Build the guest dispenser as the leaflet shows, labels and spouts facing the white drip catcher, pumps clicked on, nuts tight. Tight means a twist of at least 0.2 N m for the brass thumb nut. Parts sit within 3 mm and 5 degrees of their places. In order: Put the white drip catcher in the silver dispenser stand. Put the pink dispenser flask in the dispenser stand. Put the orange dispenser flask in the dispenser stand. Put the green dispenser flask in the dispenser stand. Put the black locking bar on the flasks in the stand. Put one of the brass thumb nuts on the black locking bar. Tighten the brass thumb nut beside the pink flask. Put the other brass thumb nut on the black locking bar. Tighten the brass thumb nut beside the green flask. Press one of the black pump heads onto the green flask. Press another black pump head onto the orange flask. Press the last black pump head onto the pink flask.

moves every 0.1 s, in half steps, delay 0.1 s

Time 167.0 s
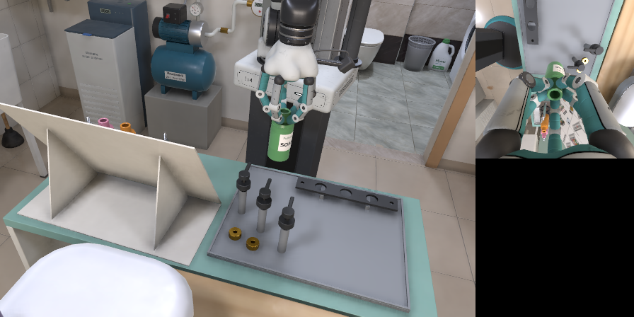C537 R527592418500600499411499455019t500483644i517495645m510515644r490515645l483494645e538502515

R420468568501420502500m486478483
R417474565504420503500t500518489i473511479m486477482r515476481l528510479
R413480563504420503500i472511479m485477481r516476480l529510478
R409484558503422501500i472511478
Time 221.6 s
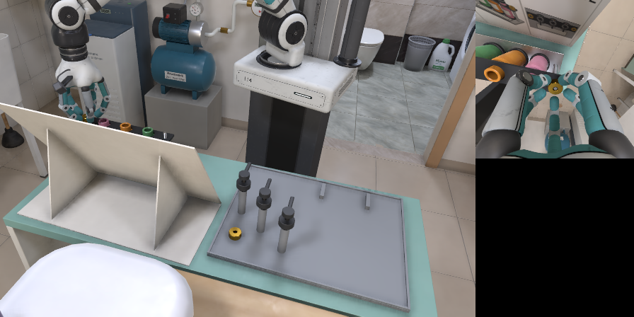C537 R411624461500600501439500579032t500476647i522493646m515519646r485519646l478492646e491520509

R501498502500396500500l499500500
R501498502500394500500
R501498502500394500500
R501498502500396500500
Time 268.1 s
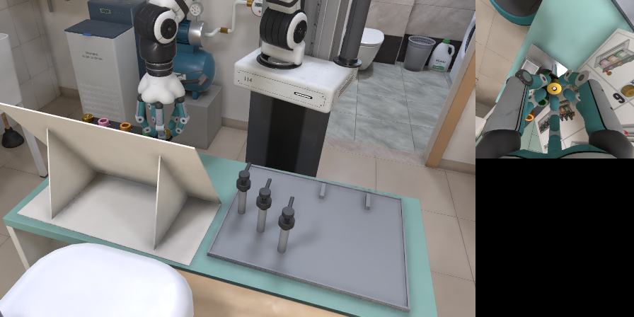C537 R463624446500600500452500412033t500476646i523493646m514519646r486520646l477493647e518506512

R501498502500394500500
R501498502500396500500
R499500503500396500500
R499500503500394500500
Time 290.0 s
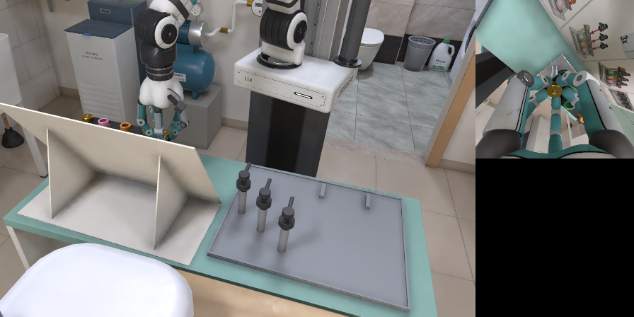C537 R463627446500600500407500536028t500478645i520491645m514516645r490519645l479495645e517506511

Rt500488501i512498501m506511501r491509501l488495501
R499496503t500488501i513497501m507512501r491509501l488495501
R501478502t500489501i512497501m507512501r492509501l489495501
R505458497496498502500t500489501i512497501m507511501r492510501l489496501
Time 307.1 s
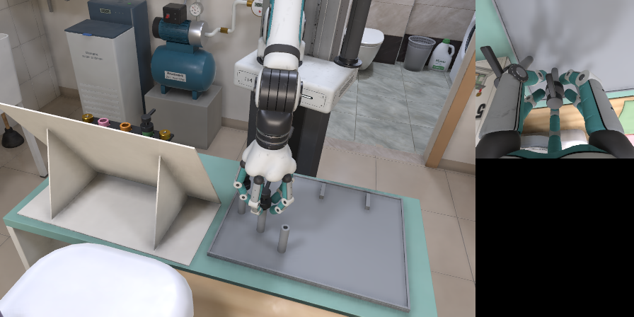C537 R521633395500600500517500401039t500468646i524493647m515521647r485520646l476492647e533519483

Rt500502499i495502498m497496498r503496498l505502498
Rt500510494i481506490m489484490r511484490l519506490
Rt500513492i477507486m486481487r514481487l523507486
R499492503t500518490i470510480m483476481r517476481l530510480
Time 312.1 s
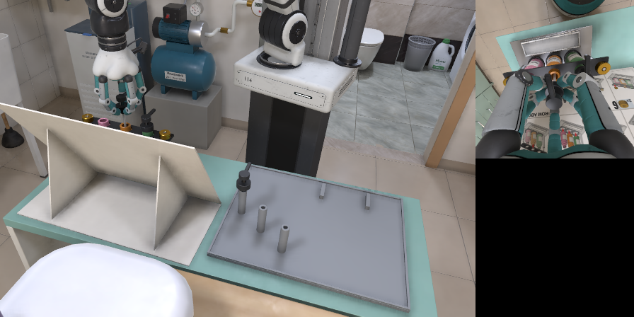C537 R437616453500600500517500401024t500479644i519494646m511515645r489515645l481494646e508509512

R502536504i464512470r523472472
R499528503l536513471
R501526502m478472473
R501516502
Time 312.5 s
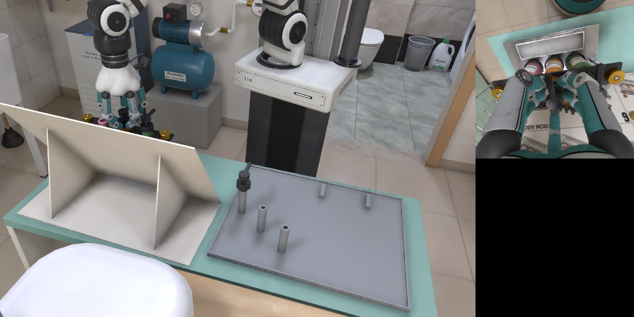C537 R437624453500600500517500401024t500479644i519493646m511515645r489515645l481494646e505511510

hold
R501506502
R501500502
R501494502
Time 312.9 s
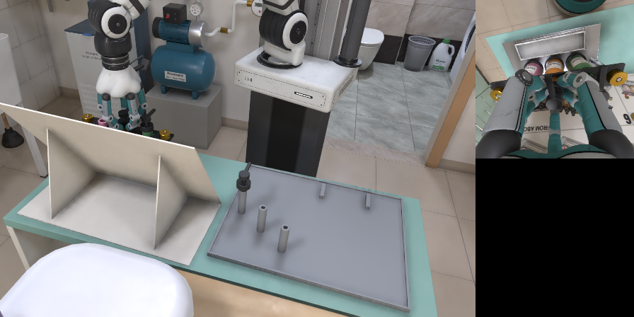C537 R437625453500600500517500401024t500479644i519493646m511515645r489515645l481494646e505511510

R501490502
R501488502
R501490502
R501490502
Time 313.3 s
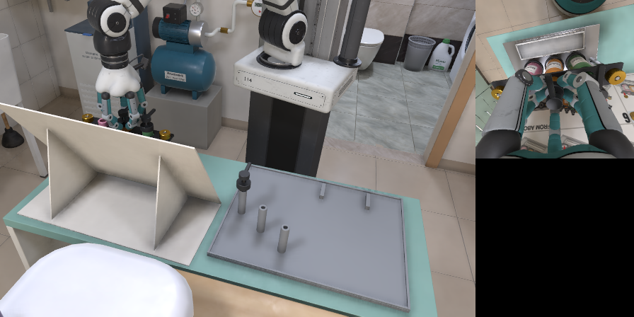C537 R437624453500600500517500401024t500479644i519493646m511515645r489516645l481494646e505511510

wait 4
R501494502
R501498502
R501500502t500520488i464513471r522471473
R501504502
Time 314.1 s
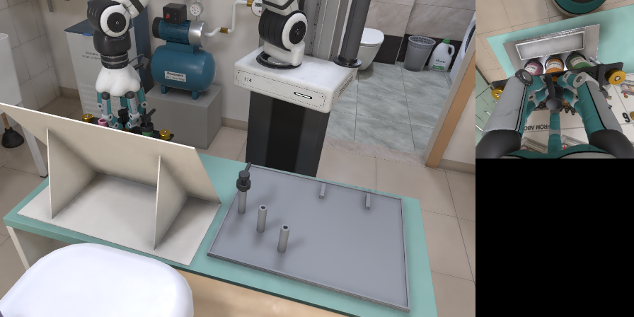C537 R437624453500600500517500401024t500479644i519493646m511515645r489516645l481494646e505511510

hold
hold
hold
hold
hold
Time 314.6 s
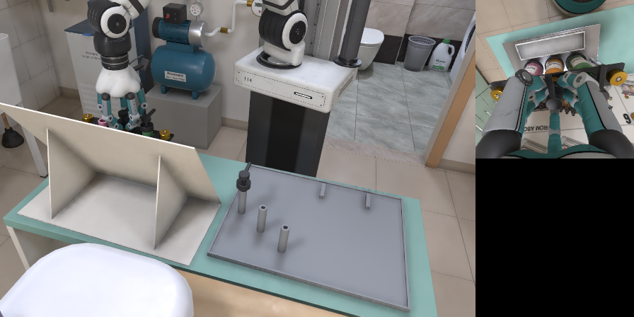C537 R437625453500600500517500401024t500479644i519494646m511516645r489516645l481494646e505511510

R501498502t500510495i480507488m488484489r512484489l520507488
Rt500501500i499500500m500499500r500499500l501500500
Rt500499500i501500500m500501500r500501500l499500500
R501498502
Rt500500499i500500499m500500499r500500499
Rt500499499m500500499r500500499l500500499
Rt500495499i504499499m503503499r497504499l496499499
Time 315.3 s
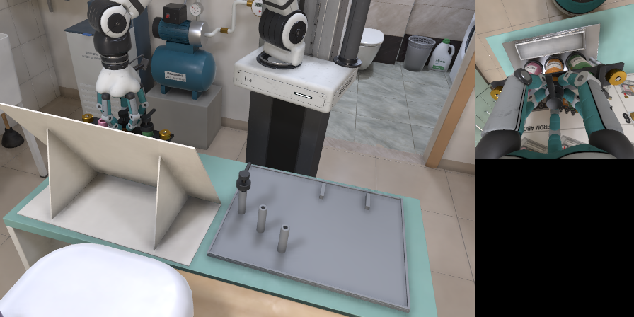C537 R437625453500600500517500401029t500476645i522493646m513518646r487518646l478493647e505511510

R501494502t500489501i511496500m507510500r492510500l488496500
R501476502t500486502i515495500m509513501r491513501l485495500
R501454502t500486502i514496500m509512501r491512501l486496500
R505428502499500503500t500487502i512496501m508511501r493510501l488496501
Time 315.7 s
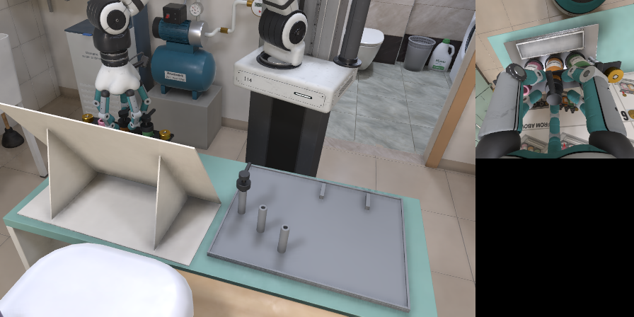C537 R437622453500600500517500401054t500464646i533489646m520528646r480528646l467489646e506511510

R516414496496500505500t500488501i511497501m507510501r493509501l489497501
R550428479489500513500t500488500i511497500m507510500r493510500l489496500
R585454463478498523500t500489500i511496500m507509500r493510500l489496500
R604480458467496528500t500489500i511496500m507509500r493510500l489496500
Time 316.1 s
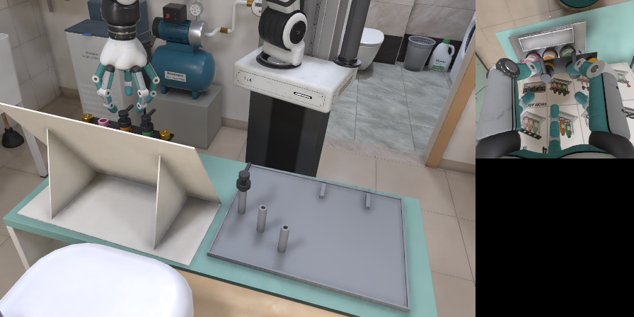C537 R444607450493600494517495402084t500448647i546485647m529539647r471539647l453485647e515505516

R607494458459496530500t500489500i511496500m507509500r493509500l489497500
R606506457456494527500t500489500i511497500m507510500r493509500l489497500
R607512454457494522500t500489500i511497500m507510500r493509500l489497500
R612518451466492508500t500491500i510497500m506508500r494508500l491497500
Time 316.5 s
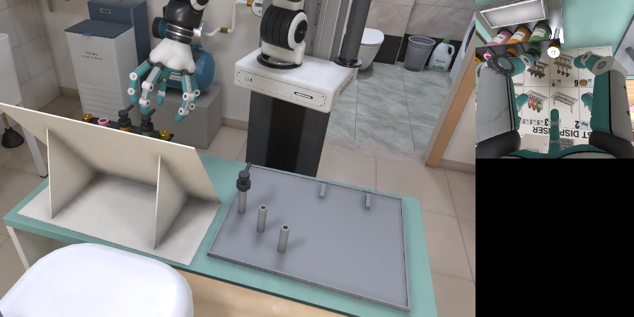C537 R466606440473590465524471407112t500434647i560481647m537551647r463550647l440481647e534499531

R618522446475490499500t500495500i506498500
R619526443485490492500t500499500
R619528443491490487500t500501500
R615528443494490485500m500501500
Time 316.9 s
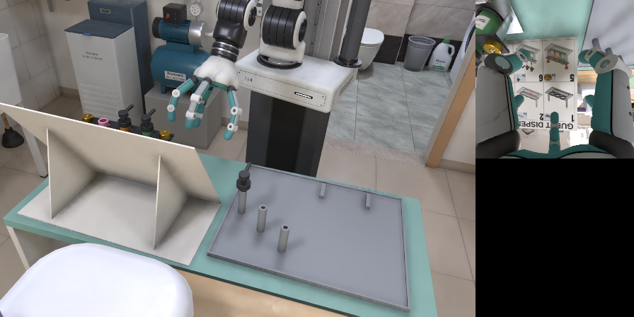C537 R491611428476583450529457414126t500428647i567478647m542557647r458557647l433479647e538499536

R604526449494492485500
R582520462496494488500
R554514474498496492500
R528506488
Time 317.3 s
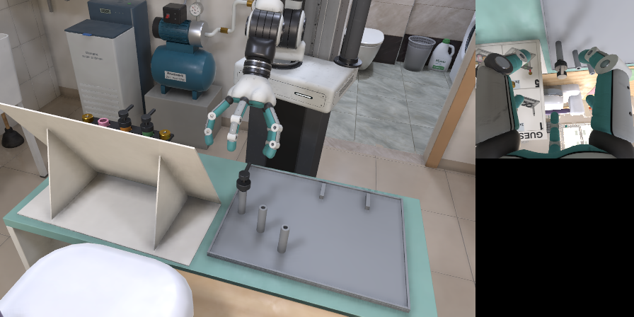C537 R511615418486583447529452417126t500429647i567478647m541557647r458557647l433478647e538499530

R508502498498498496500
hold
hold
hold
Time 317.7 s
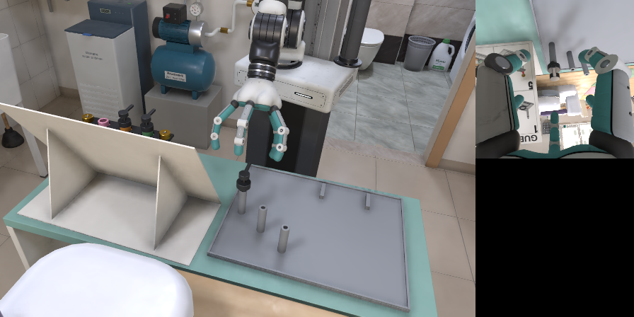C537 R513616417488583446529451418126t500429647i567478647m541557647r458557647l433478647e538499528

R496502493510500497500t500504500i497501500m498498500r502498500l503501500
R494508485521500496500t500507500i494502500m496495500r504495500l506502500
R493514477535500493500t500510500i491503500m495492500r506493500l509503500
R492516475545498491500t500509500i490503500m494491500r506491500l510503500
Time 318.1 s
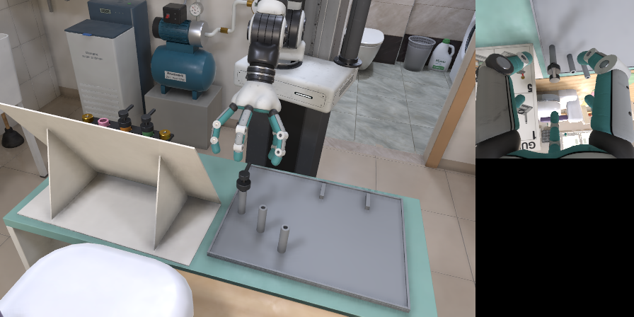C537 R513618415489589455528459413117t500434647i563480647m539554647r461554647l437480647e537500524

R491516473550498488500t500507500i489503500m494491500r507491500l511503500
R492518475550500488500t500505500i489503500m493491500r507491500l511503500
R493522481542500490500t500505500i489504500m493491500r507491500l511504500
R495524487532498492500t500506500i489504500m493490500r507491500l511504500
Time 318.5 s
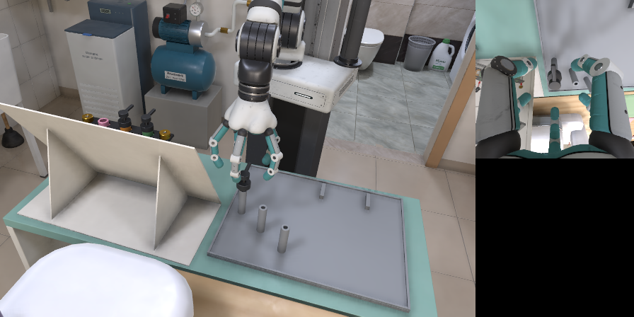C537 R511623410498600492527493404091t500444647i549484647m530542647r470542647l451484647e531508500

R497532495518500495500t500508500i489504500m493490500r507490500l511504500
R498540501t500509500i489504500m493490500r507490500l511504500
R499536503t500510500i489503500m493490500r507490500l511503500
R499526503t500511500i489503500m493491500r507490500l511503500
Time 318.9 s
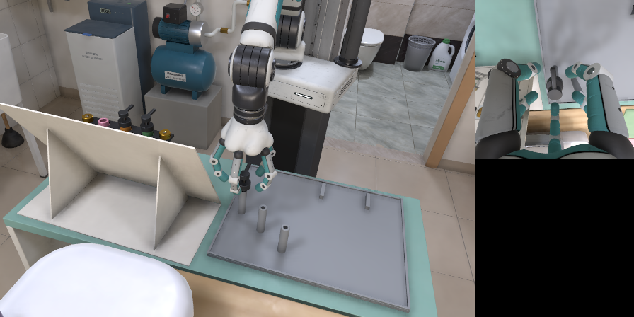C537 R511630409500600501527501404068t500453647i537488647m523532647r477532647l463488647e530512493

R499516503t500511500i488503500m493491500r507490500l511503500
R499508503t500511500i488504500m493491500r507491500l512504500
Rt500511499i494502499m496495499r504495499l506502499
Rt500511499i494502499m496495499r504495499l506502499
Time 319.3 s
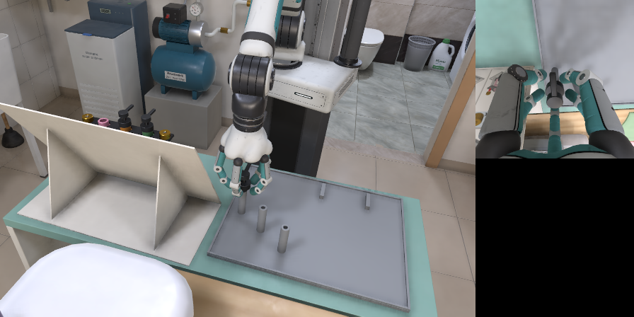C537 R511633409500600500527500404038t500468647i523492647m515521647r486520647l477492647e529513491

Rt500511500m498496500
Rt500506497i488504495m493490495r507490495l512504495
Rt500513491i475508484m485479484r515479484l525508484
Rt500514490i473509482m484478482r516477482l527509482
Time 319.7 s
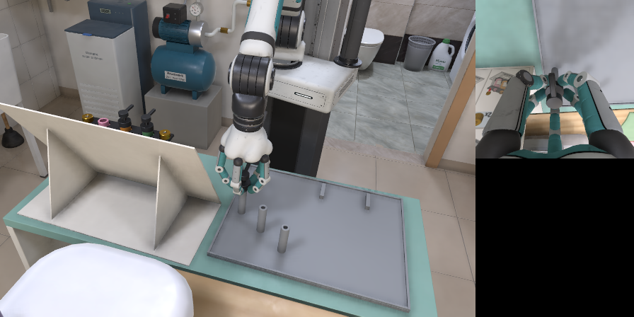C537 R511633409500600500527500404027t500477646i520493646m512516646r488517646l480493646e529513491

R499492503t500517490i470511479m483477481r517476480l529510479
R499482503t500523485i464513470m478472472r521471472l536513470
R499462503t500524484i462514468m477471471r522470470l537513469
R499446503t500524484m477470470l538512468
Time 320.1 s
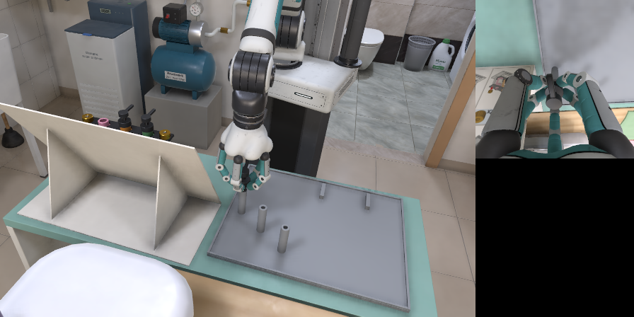C537 R511631409500600500527500404023t500478644i519493645m511515645r489515645l481494645e529513492

R499432503
R499430503r522470470
R499440503l538510469
R499460503
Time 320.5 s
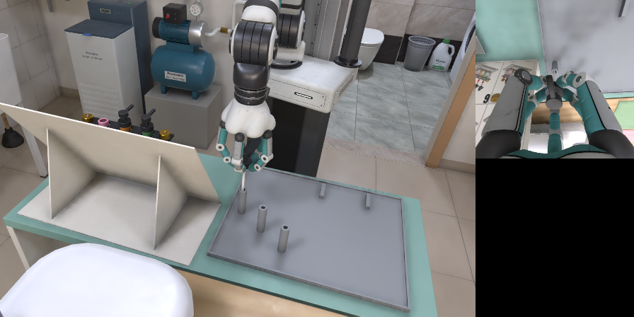C537 R511617409500600500527500404023t500478643i518493645m511515644r490514644l481494645e531509498

R499478503
R499492503
hold
hold
Ri463514468l539510468
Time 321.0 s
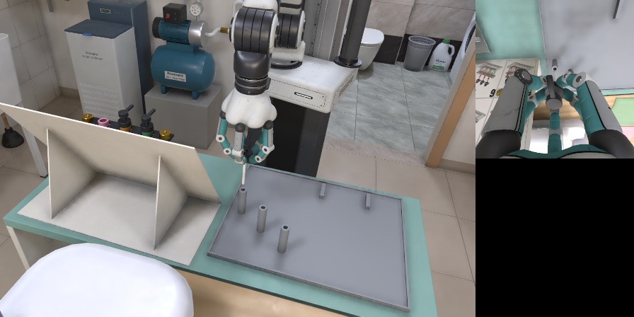C537 R511614409500600500527500404023t500478643i518493645m511515644r490514644l481494645e531508500

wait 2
R477486503
R451474505
R413468511
R388468519t500523485i463514467l539509467
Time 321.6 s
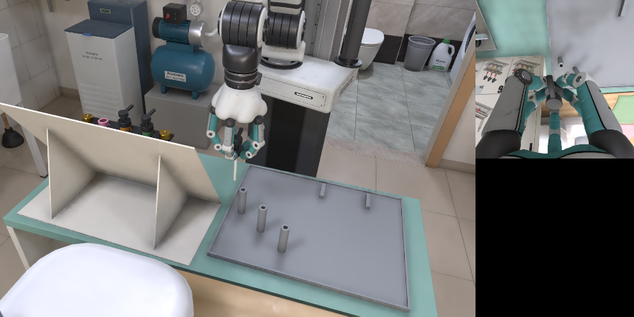C537 R504610409500600500527500404023t500478643i518493645m511515644r490514644l481494645e530508500

R373472529500502500500
R373476536
R375478546499504503500
R379480553
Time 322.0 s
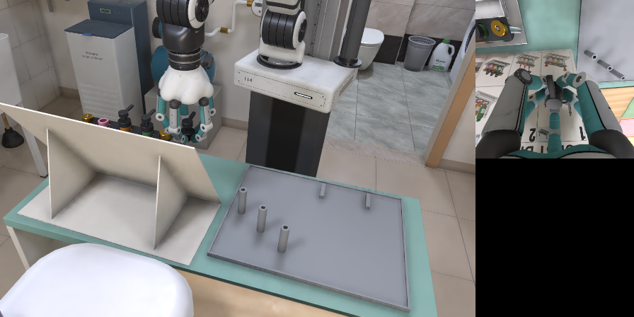C537 R474605416500600500525500403023t500478644i518493645m511515644r490514644l481493645e520509502

R381482561
R384484567500502500500
R388486576500504500500
R394488582
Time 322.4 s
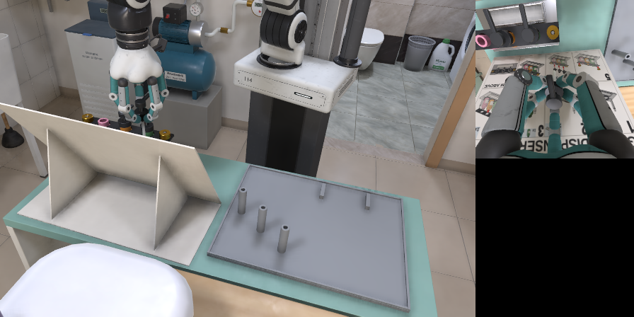C537 R452602427501600499524499403023t500478644i518493645m511515644r489514644l482493645e514510504

R400492590501502502500
R406494593501504502500
R415498593
R429504589
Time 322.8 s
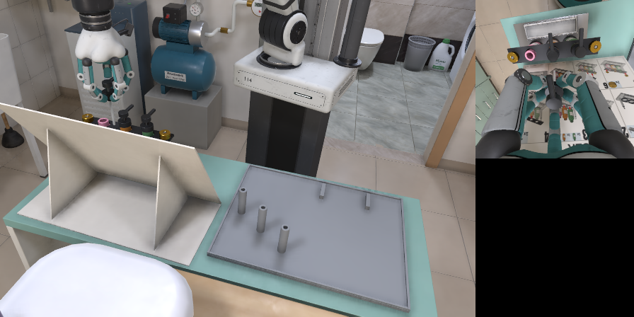C537 R431600446500600499521499402023t500478644i518493645m511515644r489514644l482493645e507511509

R453514567
R477520539
R493514517
Rt500523486i462514467m477471470l539508467
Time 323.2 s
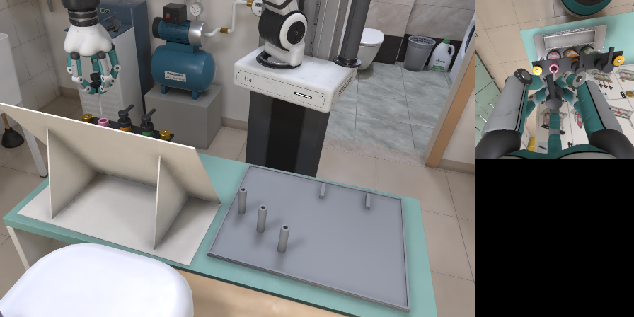C537 R422604458500600499521499402023t500478644i518493645m511515644r489514644l482493645e503511513

hold
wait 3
Rl539510467
hold
R503498501
